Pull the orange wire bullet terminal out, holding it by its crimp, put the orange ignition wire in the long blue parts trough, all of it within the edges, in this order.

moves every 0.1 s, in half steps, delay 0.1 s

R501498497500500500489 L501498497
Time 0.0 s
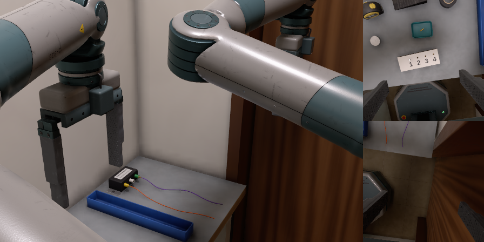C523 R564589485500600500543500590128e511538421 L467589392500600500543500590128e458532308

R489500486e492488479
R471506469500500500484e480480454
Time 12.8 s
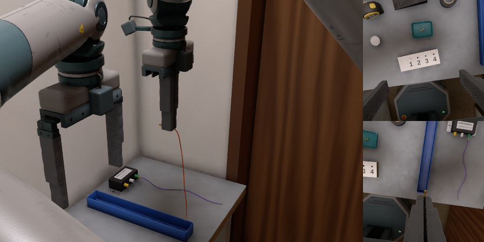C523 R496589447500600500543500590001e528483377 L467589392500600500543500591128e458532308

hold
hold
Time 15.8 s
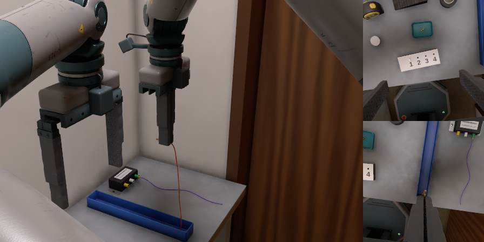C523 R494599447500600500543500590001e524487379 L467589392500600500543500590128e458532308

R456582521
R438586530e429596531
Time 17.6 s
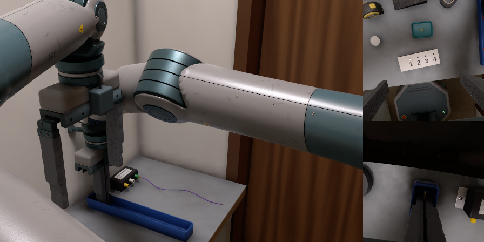C523 R452654467500600500543500590001e501551405 L467589392500600500543500591128e458532308

hold
hold
R503496498500500500510
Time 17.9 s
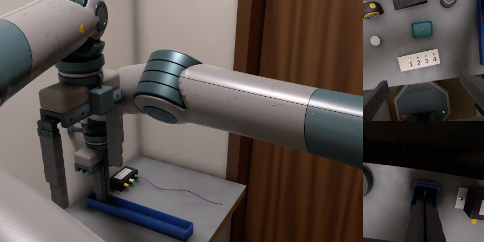C523 R452654467500600500543500590001e500551405 L467589392500600500543500590128e458532308

R503496498500500500506
R503494498
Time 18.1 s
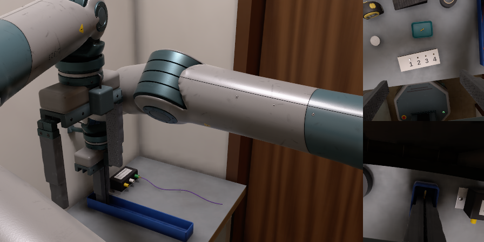C523 R452654467500600500543500590012e500551405 L467589392500600500543500590128e458532308

R501484497
R501466497e505486504
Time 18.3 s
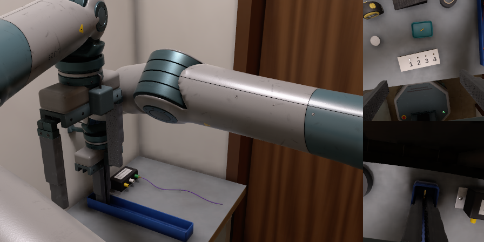C523 R452654467500600500543500590005e500551405 L467589392500600500543500590128e458532308

R502438496
R507412496500500500525
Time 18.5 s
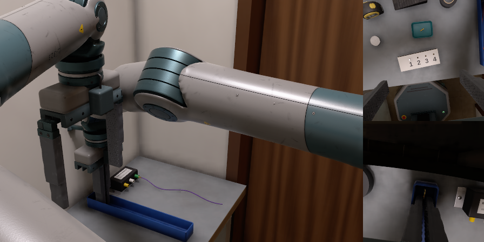C523 R452652467500600500543500590005e501549405 L467589392500600500543500590128e458532308

R516390492e501444476
R525386487500500500540e500442462
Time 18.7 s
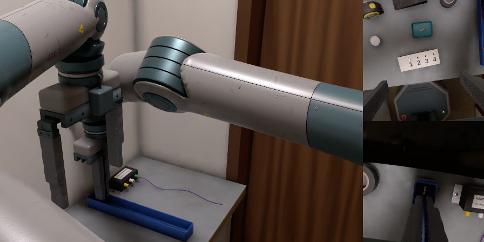C523 R452645467499600500543500590010e501544404 L467589392500600500543500590128e458532308

R530404481
R531430482
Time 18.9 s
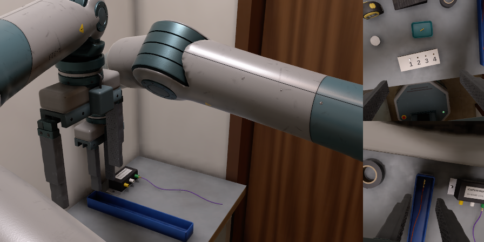C523 R454635466499600500543500590050e501538400 L467589392500600500543500590128e458532308

R523460488
hold
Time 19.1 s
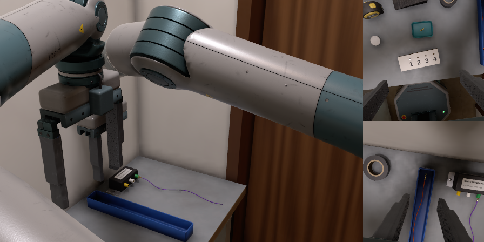C523 R457628465499600500543500590050e501532396 L467589392500600500543500590128e458532308

hold
hold
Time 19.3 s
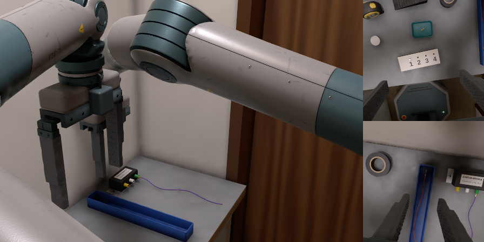C523 R458626464499600500543500590050e502531395 L467589392500600500543500590128e458532308

hold
hold
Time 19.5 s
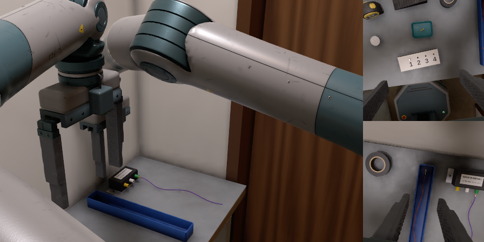C523 R458626464499600500543500590050e502531395 L467589392500600500543500590128e458532308

hold
hold
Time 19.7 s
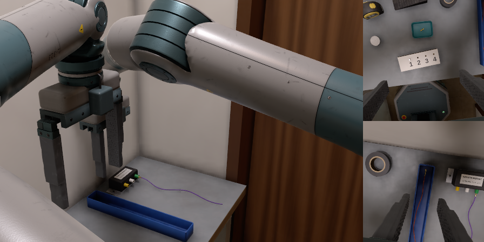C523 R458626464499600500543500590050e501531395 L467589392500600500543500590128e458532308

hold
hold
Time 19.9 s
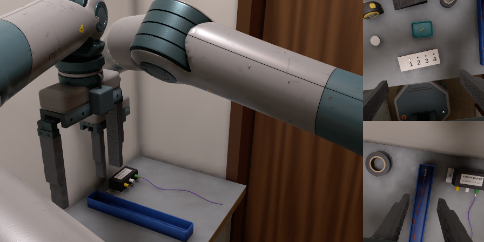C523 R458626464499600500543500590050e501531395 L467589392500600500543500590128e458532308

hold
hold
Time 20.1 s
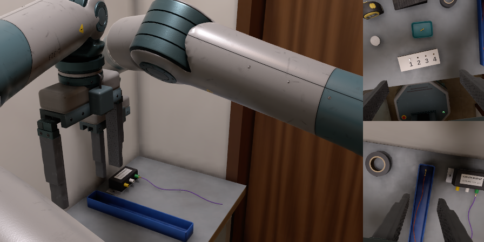C523 R458626464500600500543500590050e501531395 L467589392500600500543500590128e458532308

hold
hold
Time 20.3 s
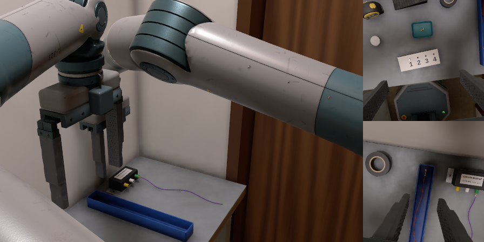C523 R458626464500600500543500590050e502531395 L467589392500600500543500591128e458532308

hold
hold
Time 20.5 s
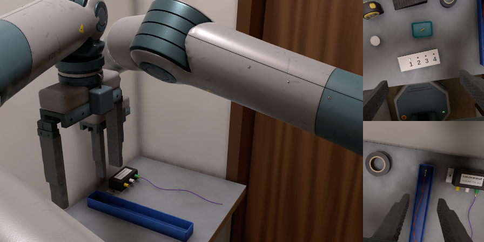C523 R458626464500600500543500590050e502531395 L467589392500600500543500591128e458532308

hold
hold
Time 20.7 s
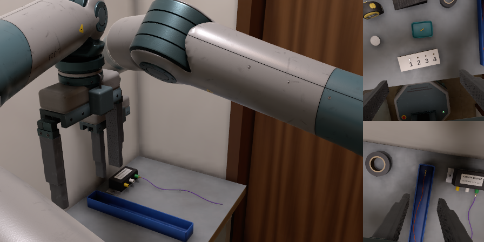C523 R458626464500600500543500590050e502531395 L467589392500600500543500591128e458532308

hold
hold
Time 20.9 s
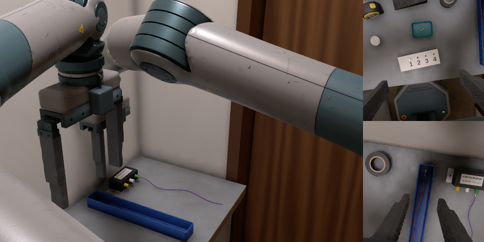C523 R458626464500600500543500590050e502531395 L467589392500600500543500590128e458532308

hold
hold
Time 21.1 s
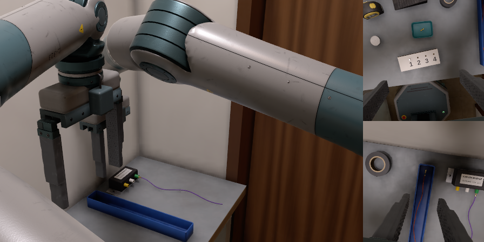C523 R458626464499600500543500590050e502531395 L467589392500600500543500590128e458532308

hold
hold
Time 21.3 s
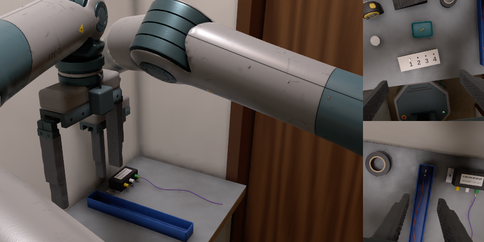C523 R458626464499600500543500590050e501531395 L467589392500600500543500590128e458532308

hold
hold
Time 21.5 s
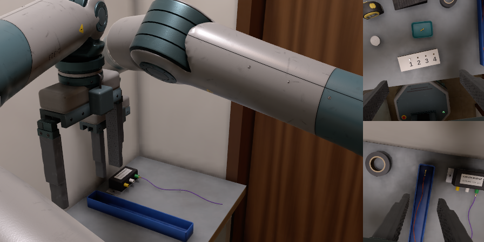C523 R458626464499600500543500590050e501531395 L467589392500600500543500590128e458532308

hold
hold
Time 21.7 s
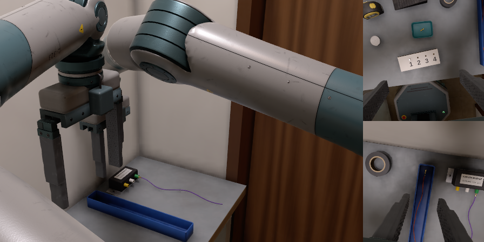C523 R458626464499600500543500590050e501531395 L467589392500600500543500590128e458532308

hold
hold
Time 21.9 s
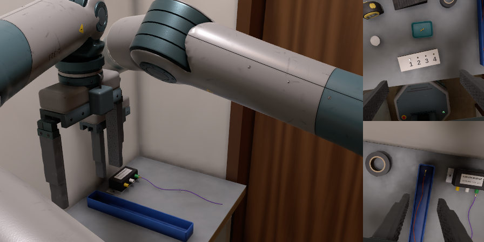C523 R458626464499600500543500590050e501531395 L467589392500600500543500590128e458532308

hold
hold
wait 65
done
